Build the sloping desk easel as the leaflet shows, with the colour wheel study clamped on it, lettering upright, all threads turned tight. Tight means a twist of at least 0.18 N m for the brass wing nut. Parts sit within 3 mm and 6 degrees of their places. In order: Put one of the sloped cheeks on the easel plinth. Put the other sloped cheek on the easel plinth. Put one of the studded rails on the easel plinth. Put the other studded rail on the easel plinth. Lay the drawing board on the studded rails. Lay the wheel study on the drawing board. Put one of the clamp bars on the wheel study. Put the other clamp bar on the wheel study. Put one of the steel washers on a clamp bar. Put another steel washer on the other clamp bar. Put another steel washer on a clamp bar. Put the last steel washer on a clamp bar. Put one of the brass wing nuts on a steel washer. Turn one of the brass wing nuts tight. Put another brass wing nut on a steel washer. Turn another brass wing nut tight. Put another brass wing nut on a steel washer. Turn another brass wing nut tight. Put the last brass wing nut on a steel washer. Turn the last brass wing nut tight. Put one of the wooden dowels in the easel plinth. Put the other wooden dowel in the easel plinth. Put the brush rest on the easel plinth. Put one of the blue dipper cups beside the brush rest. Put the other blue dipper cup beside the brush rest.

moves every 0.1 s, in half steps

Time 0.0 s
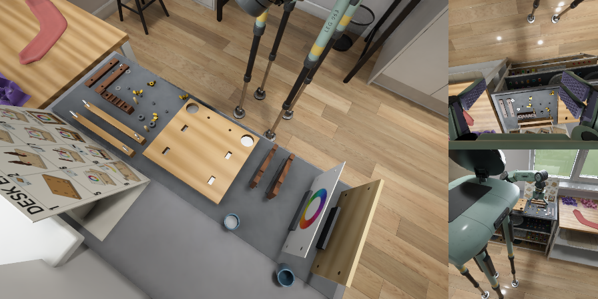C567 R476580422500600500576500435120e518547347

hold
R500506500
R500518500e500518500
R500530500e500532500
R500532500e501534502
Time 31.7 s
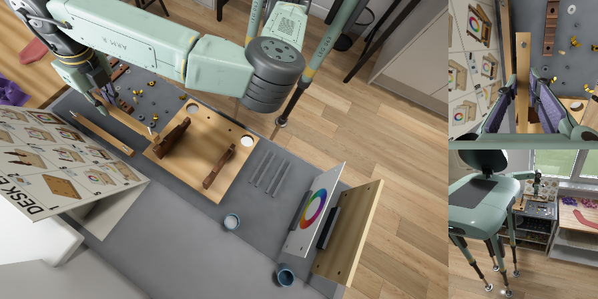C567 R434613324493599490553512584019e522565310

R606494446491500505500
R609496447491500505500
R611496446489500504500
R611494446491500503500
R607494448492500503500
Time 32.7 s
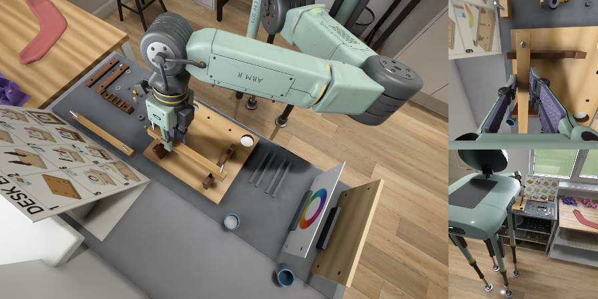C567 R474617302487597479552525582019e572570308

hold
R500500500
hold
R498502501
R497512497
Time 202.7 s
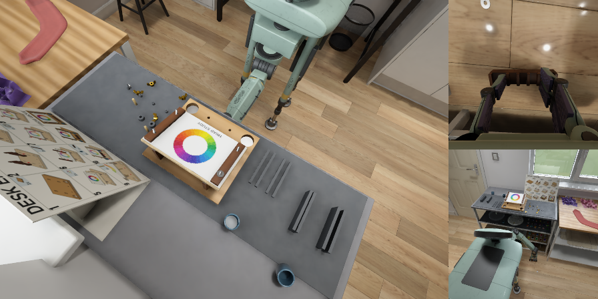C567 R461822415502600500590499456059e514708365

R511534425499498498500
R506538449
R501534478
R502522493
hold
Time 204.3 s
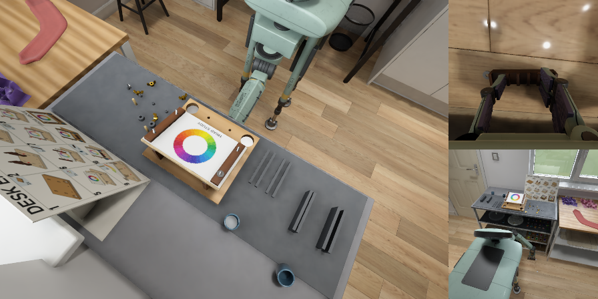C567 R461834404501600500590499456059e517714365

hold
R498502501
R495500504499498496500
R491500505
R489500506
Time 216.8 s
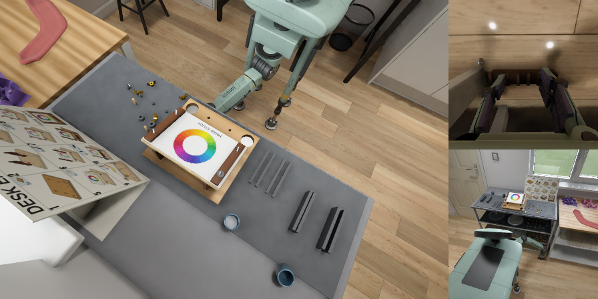C567 R425833416501600501584500446059e494722388

R523502482
R525502481
R526502483
R518502485
R512504492
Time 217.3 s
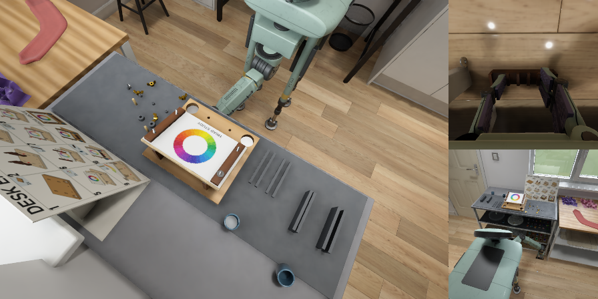C567 R430833412501600501584500446059e498721382

hold
hold
R500500500
hold
R500500500500500500511
hold
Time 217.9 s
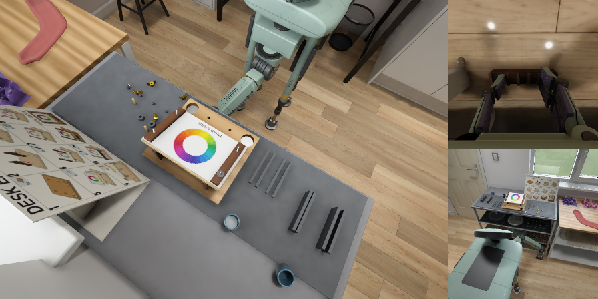C567 R431834412501600501584500446062e499721382

hold
hold
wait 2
R500486500
R500474500
R499466498
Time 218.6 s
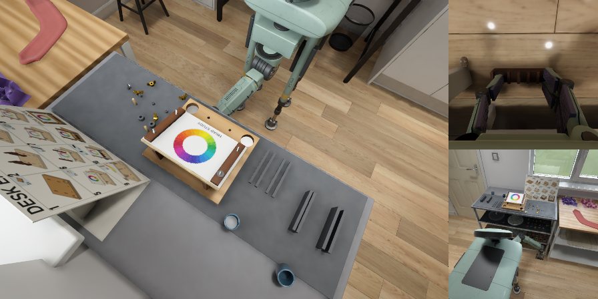C567 R431831412501600501584500446070e499719381

R502470499500500500500
R500478500
hold
hold
hold
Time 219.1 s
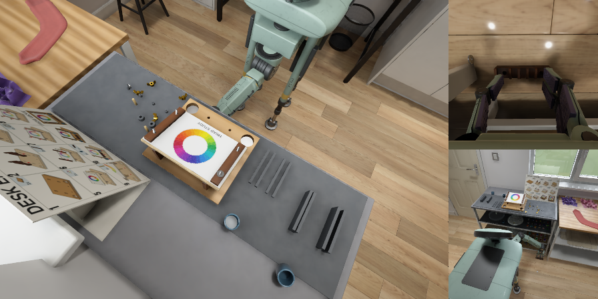C567 R431827412501600501584500446070e499716379

R494500519493500504460
R488500540486500509460
R483498556481500513460
R481498563478500516460
R480498568476500516460
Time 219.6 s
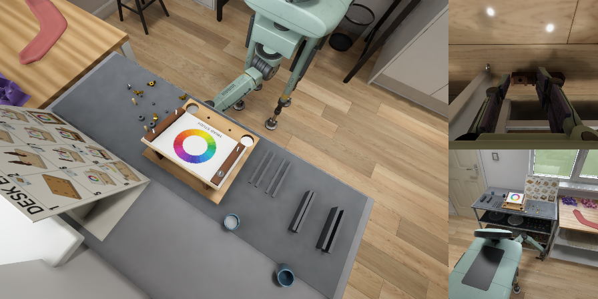C567 R427826424491599486584500446043e492714386

R480500568475500515468
R473502559477500514500
R467506547483500512500
R461512530490500508500
R458516514495500504500
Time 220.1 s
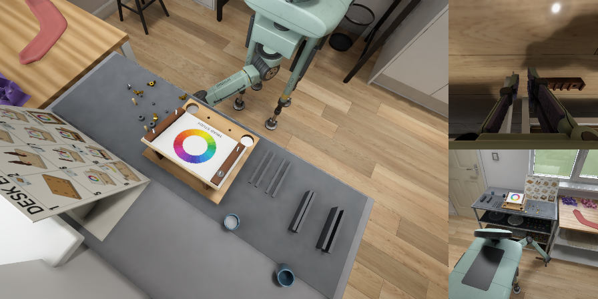C567 R419828436482594471584500446015e482716402

R461516503
R468514498
R480508498
hold
hold
hold
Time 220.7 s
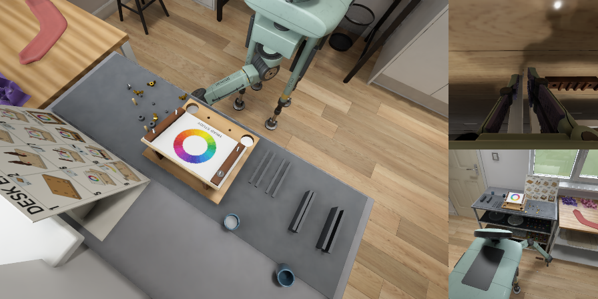C567 R413830436481594471584500446015e481719408

hold
hold
R497512497
R496524493
R496526493498498501500
R496520495
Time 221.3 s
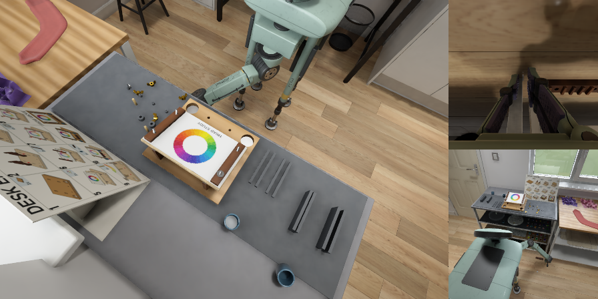C567 R412835435481594470585500447015e481722410

R496514495
R498512494
hold
hold
hold
R500500500500500500485
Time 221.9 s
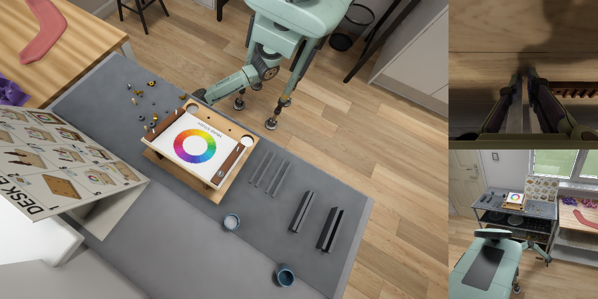C567 R412836434481593470585500447015e481724411

hold
hold
hold
hold
hold
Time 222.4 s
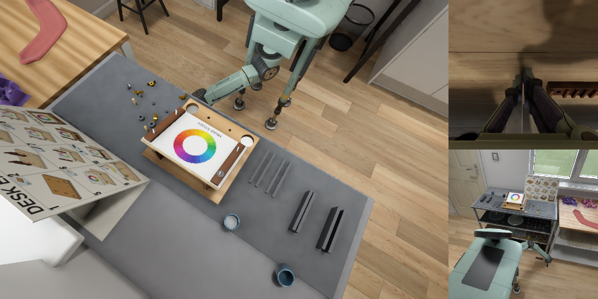C567 R412836434481593470585500447002e481724411

hold
hold
hold
hold
R500494500
R501486502
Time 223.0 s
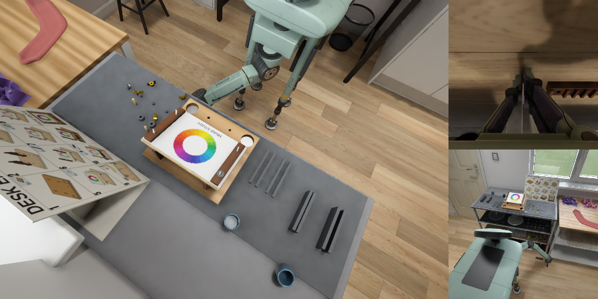C567 R412836434481593470585500447001e481723411

R505476503
R510474505
R510472505
R511476507
R507486502
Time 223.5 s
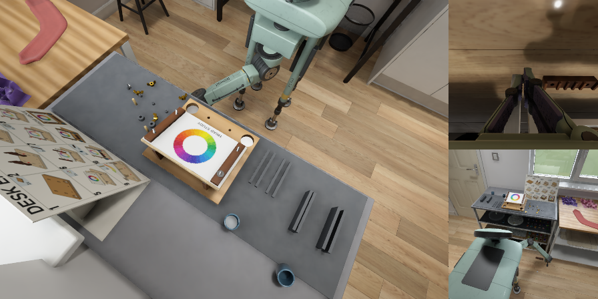C567 R414830435481593470585500447001e481718407

hold
hold
hold
R519492506
R539482510e510488472
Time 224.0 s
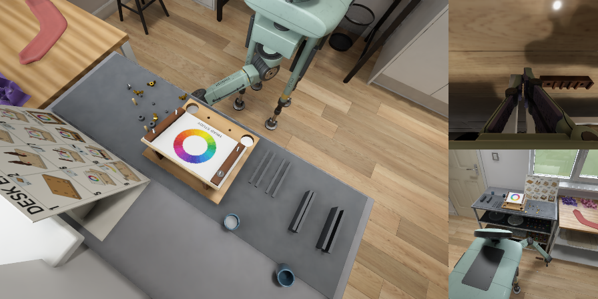C567 R417828436481593470585500447001e481717406

R557474513502500499500
R568472515
R578468518507498496500
R582470519512496492500
R583468521519494487500
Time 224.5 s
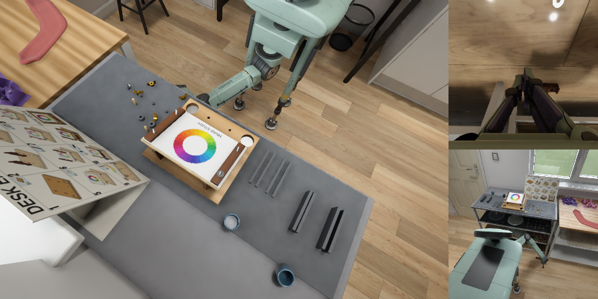C567 R436820441484596476586501448001e486711394

R583470523526492483500
R582470523530492482500
R577474523528492482500
R563480519522494484500
R545484515517496488500
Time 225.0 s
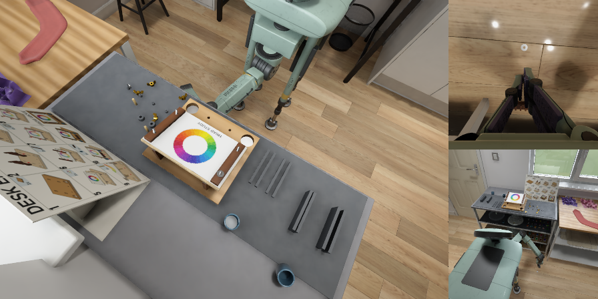C567 R455813446498600497589500454001e496709380

R523492507
hold
hold
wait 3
R500496500
R500490500e504494499
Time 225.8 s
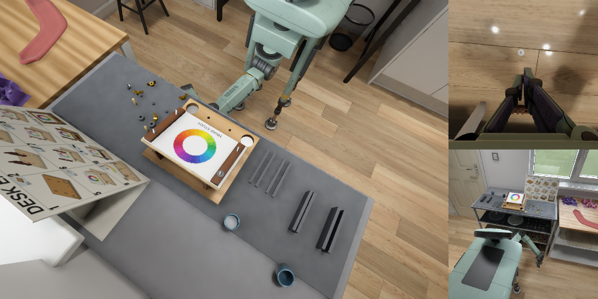C567 R457812447500600500589500454001e497709378

R500484500e502486499
R500478500e502478499
R500472500e500470500
R500464500e500464500
R500458500e500458500
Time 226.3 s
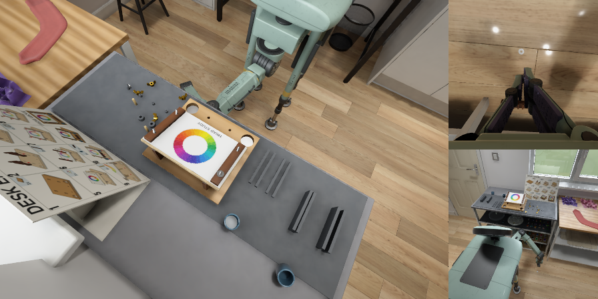C567 R456806447500600500589500454001e498702378

R500452500e501454497
R500446500e501448497
R500446500e501448497
R500448500e499450498
R500460500e500458500
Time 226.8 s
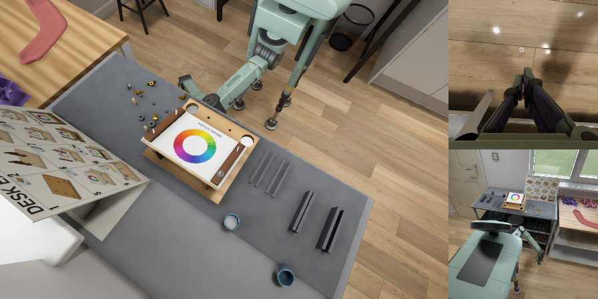C567 R457792447500600500589500454001e498689378

R500460500e500458500
R498456501e500456500
R500458500e500458500
R500458500e502458499
R500456500e502454499
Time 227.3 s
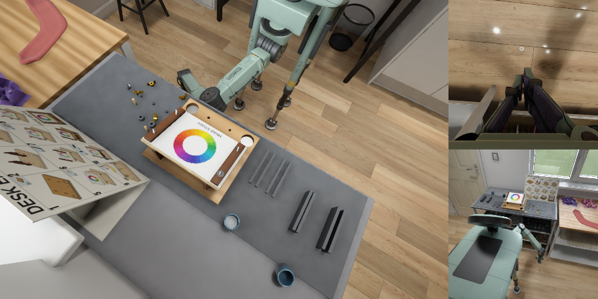C567 R457781447500600500589500454001e498679378

R500454500e500452500
R500454500e500452500
R500450500e500452500
R500454500e500454500
R500456500e500454500
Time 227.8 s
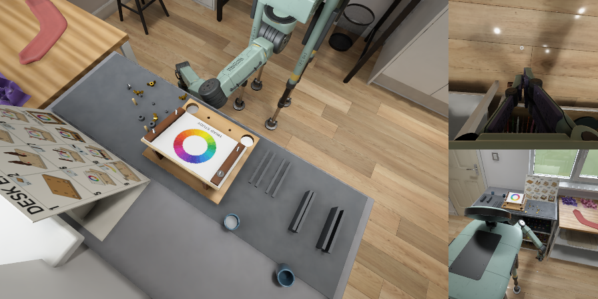C567 R457769447500600500589500454001e498666378

R500454500e500454500
R500454500e500454500
R500454500e502454499
R500454500e500454500
R500456500e500454500
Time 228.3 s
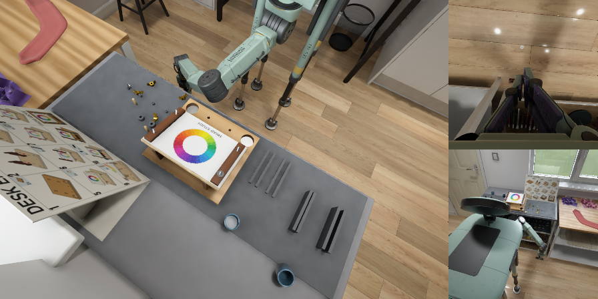C567 R457756447500600500589500454001e498654378

R500454500e500454500
R500454500e500454500
R500452500e501452497
R500456500e500456500
R500458500e500456500
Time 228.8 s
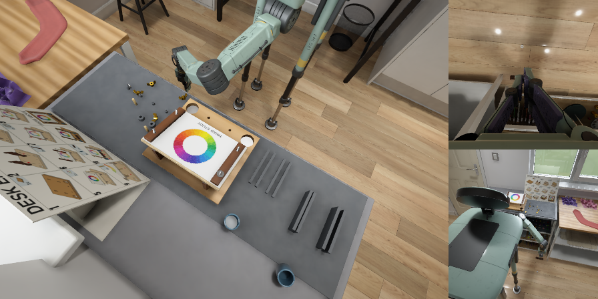C567 R457744447500600500589500454001e498642378

R500458500e500456500
R500454500e500454500
R500454500e502454499
R500452500e502452499
R500452500e500452500
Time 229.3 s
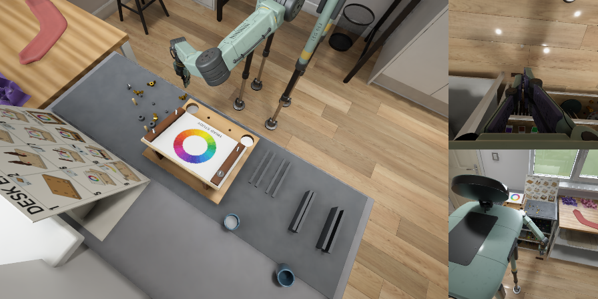C567 R457733447500600500589500454001e498630378

R500452500e500452500
R500456500e500454500
R500454500e500454500
R500456500e500454500
R500456500e500454500
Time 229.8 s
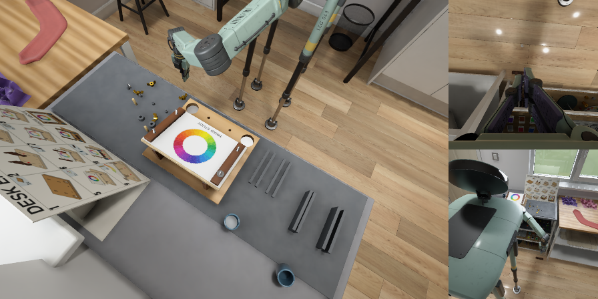C567 R457720447500600500589500454001e498618378

R500464500e501460502
R500470500e501466502
R500476500e500472500
R500482500e500484500
R500490500e501490497
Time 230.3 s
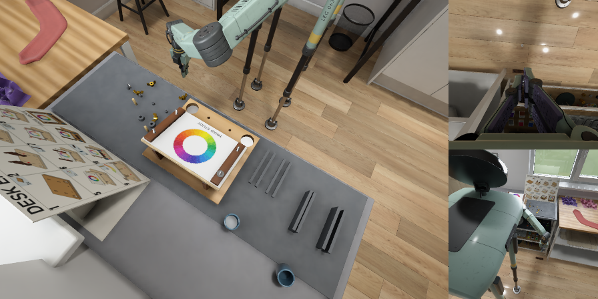C567 R456713447500600500589500454001e498610378

hold
hold
R500498500
hold
hold
R499474503502492499500
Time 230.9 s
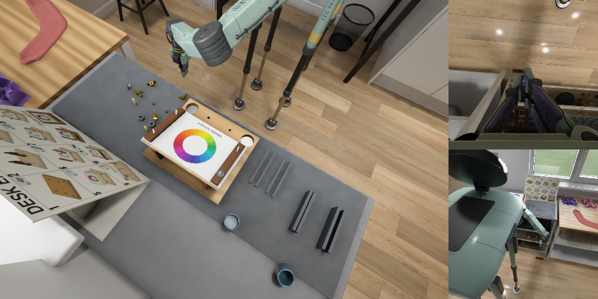C567 R456713447500600500589500454001e498609378

R497446505502482499500
R496412506500472500500
R494390508500464500500
R494376508499460498500
R492368507499458498500
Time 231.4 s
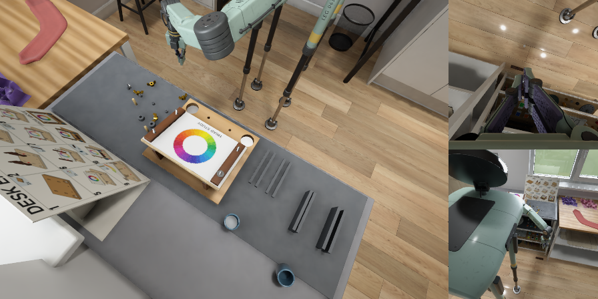C567 R455690448500600500598501479001e499598375

R492368503499458498500
R493370492499456498500
R492374469500456500500
R489382449502458499500
R489398423501462497500
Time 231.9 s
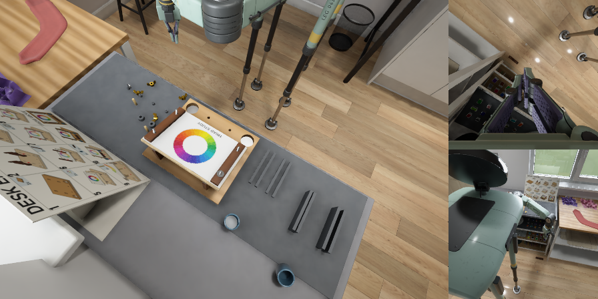C567 R454656443499600501599501517001e505581370

R488414401499466498500e565462461
R490436387499474498500
R490450375500478500500
R491458370500480500500
R489464373499480498500
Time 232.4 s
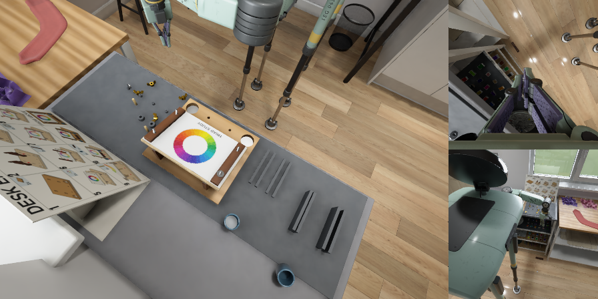C567 R451639414500600501592500540001e524574360

R489464371497480499500
R490464368498482501500
R491464370498482501500
R491464372498482501500
R491464372498482501500
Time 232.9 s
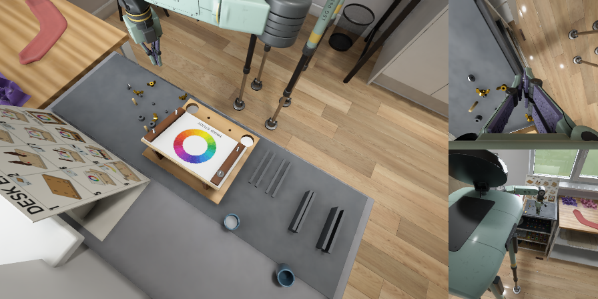C567 R449630380500600501584499555001e536571356

R491464372498482501500
R490470375497480499500
R490482381497482499500
R493514410498488501500
R494544445498492501500
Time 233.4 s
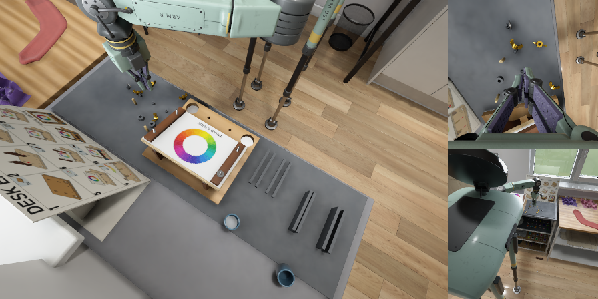C567 R447624350500600501574499567001e536571356

R497556472
R497546492
R500526500
hold
hold
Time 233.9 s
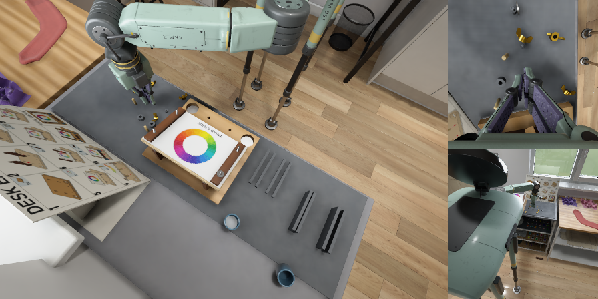C567 R446634346500600500573500568001e536575355

hold
R499510503
R497520503
R497524503501500502500
R498516501
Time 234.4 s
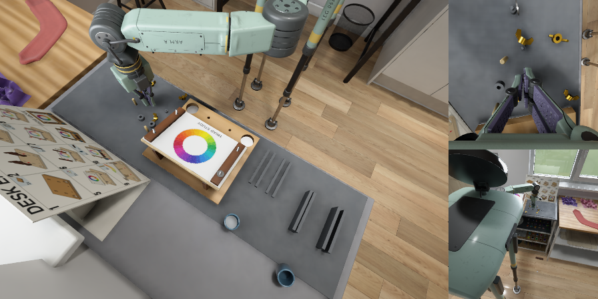C567 R446637347500600500573500568001e536577355

R500512500
R500508500
R500506500
hold
hold
hold
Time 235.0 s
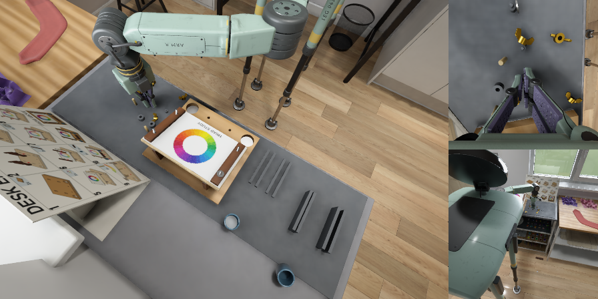C567 R446639347500600500573500568001e536578355

R500498500500500500510
R500496500500500500508
hold
hold
hold
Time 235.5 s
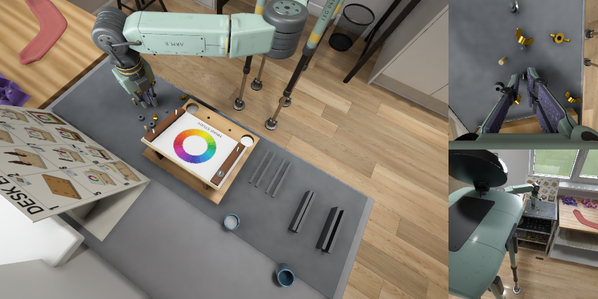C567 R446639347500600500573500568014e536578355

hold
R503500503
R506500504
R506500504
R506500504
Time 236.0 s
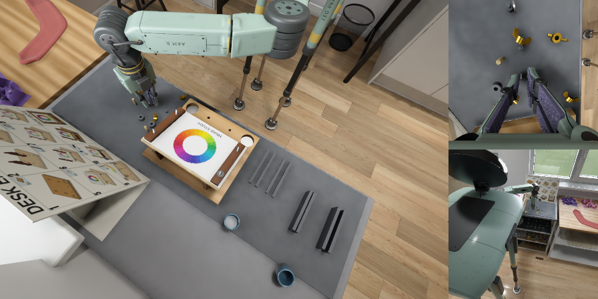C567 R447639348500600500573500568014e537577355

hold
R503498503
hold
R501500502
hold
